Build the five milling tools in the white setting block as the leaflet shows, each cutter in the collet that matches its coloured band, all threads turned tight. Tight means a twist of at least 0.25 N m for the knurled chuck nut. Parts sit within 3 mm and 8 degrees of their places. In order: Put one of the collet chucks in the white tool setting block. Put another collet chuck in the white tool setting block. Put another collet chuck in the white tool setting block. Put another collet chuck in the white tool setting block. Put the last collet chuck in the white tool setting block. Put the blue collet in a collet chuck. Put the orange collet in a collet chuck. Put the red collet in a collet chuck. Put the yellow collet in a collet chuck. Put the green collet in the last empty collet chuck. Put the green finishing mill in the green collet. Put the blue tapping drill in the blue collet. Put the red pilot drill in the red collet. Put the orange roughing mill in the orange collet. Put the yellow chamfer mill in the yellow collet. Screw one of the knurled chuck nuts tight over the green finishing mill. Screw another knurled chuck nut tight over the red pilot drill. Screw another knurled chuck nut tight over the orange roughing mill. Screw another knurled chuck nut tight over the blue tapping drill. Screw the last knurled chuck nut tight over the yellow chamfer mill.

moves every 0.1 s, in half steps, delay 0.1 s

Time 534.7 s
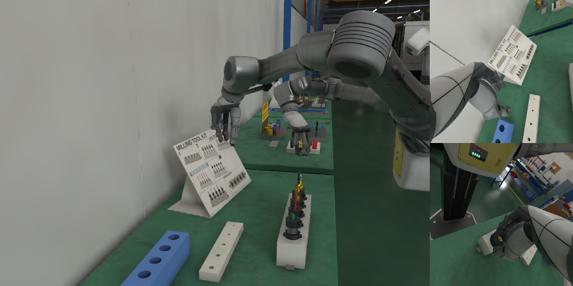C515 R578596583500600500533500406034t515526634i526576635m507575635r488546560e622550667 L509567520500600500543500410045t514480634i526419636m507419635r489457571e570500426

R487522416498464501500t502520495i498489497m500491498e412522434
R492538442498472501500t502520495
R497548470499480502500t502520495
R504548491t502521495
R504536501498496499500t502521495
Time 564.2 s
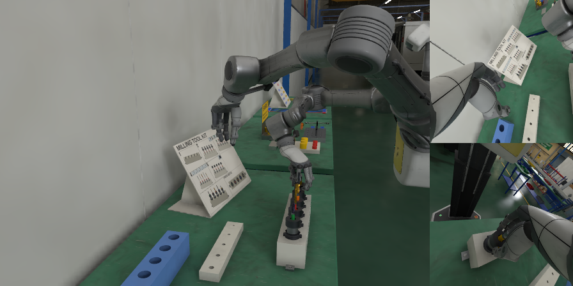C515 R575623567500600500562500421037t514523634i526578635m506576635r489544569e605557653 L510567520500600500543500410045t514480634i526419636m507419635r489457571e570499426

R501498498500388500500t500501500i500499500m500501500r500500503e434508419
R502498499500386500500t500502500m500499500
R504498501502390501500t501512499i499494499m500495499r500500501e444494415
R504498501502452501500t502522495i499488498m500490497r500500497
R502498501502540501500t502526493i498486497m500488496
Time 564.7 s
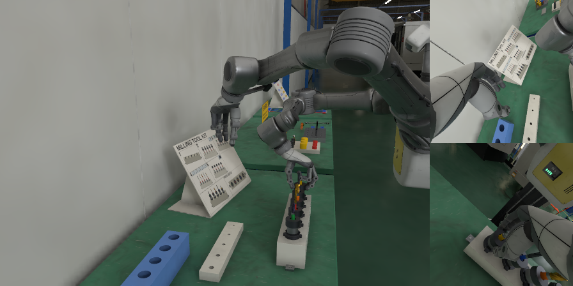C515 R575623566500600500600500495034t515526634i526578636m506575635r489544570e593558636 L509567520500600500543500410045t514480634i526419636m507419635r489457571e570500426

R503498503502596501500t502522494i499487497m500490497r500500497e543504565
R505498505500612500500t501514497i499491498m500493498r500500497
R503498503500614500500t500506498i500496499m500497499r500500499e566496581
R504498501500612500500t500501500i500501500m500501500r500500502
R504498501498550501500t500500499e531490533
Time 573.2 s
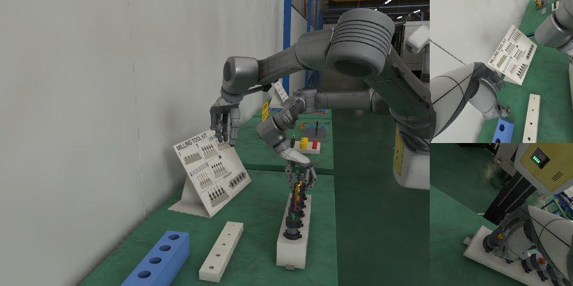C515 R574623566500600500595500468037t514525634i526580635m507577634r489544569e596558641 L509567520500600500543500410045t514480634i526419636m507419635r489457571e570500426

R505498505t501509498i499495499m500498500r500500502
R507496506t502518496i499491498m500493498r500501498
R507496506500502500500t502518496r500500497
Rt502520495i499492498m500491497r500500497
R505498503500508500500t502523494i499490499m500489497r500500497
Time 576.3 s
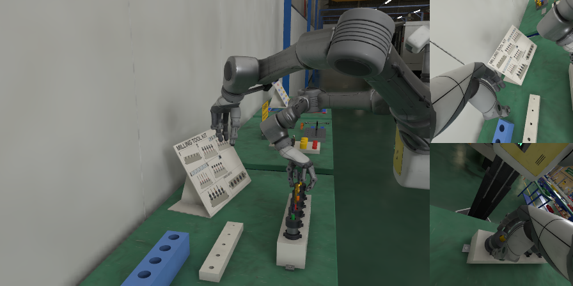C515 R575624567500600500578500438045t514520634i526581635m507582635r489544570e602559650 L509567520500600500543500410045t514480634i526419636m507419635r489457571e570500426

R502496501
R502478501e498482499
R504452501
R504434501
R504428501t500499499i499501500m500501500
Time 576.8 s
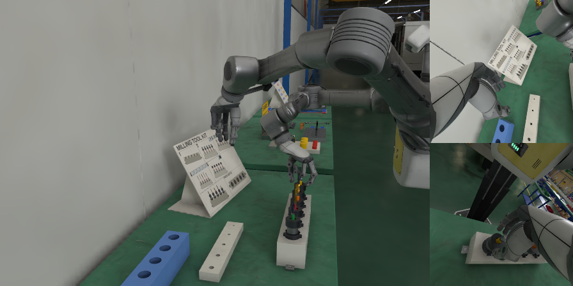C515 R575615567499600500578500438044t514520634i526581635m507581635r489543571e602553650 L509567520500600500543500410045t514480634i526419636m507419635r489457571e570499426

R510430501i499502500
R517436496500500500500t500499500e505458503
R531448493t499497500i500504500m500503500
R542458490t500498500i500502500m500502500
R551464488t499495500i500504500m500505500
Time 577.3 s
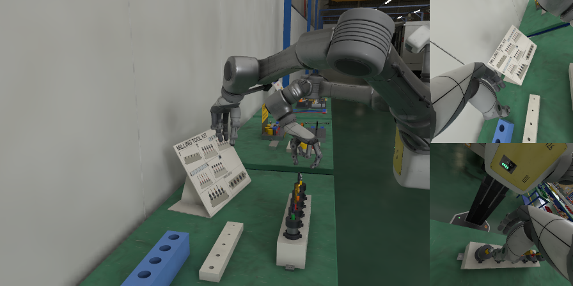C515 R581600565499600500578501438050t513518634i525584635m507584635r489543571e604543651 L509567520500600500543500410045t514480634i526419636m507419635r489457571e570500426

R551468486t500499500i500501500m500501500
R551468488t499496500i500504500m500504500
R551468488t500499500i500501500m500501500
R551466486t499496500i500504500m500504500e509472504
R551468486t500499500i500501500m500501500
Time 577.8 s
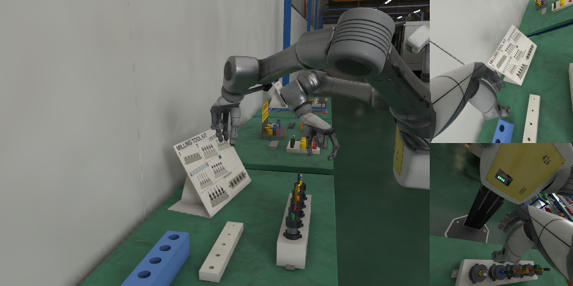C515 R594592562499600500578501438057t513514634i525587635m507588635r489543571e607537653 L509567520500600500543500410045t514480634i526419636m507419635r489457571e570500426

R546470489t499496500i500504500m500504500
R541474492t499494500i500506500m500506500
R528482495t499493500i500507500m500507500
hold
hold
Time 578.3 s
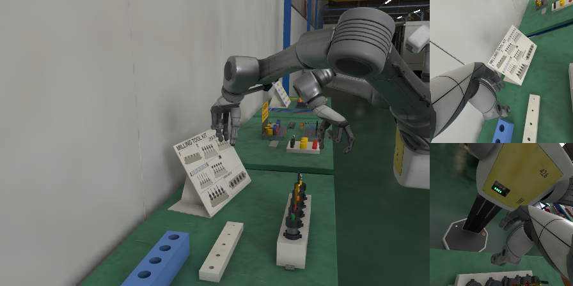C515 R602586559499600500578501438072t511507634i525595635m507596635r489543571e608532654 L509567520500600500543500410045t514480634i526419636m507419635r489457571e570500426

hold
hold
hold
hold
hold
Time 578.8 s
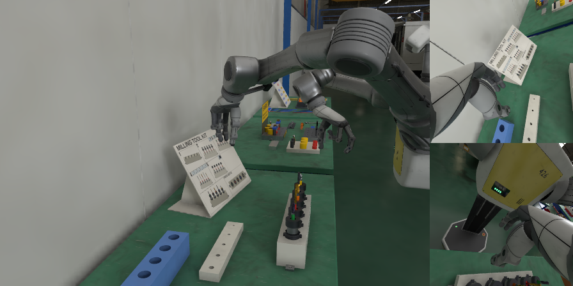C515 R602586560499600500578500438074t511506634i525596635m507596635r489543571e608533654 L509567520500600500543500410045t514480634i526419636m507419635r489457571e570500426

hold
hold
hold
hold
hold
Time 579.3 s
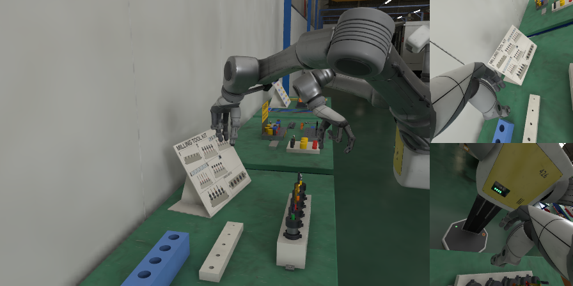C515 R602586560500600500578500438074t511506634i525596635m507596635r489543571e608533654 L509567520500600500543500410045t514480634i526419636m507419635r489457571e570500426

done
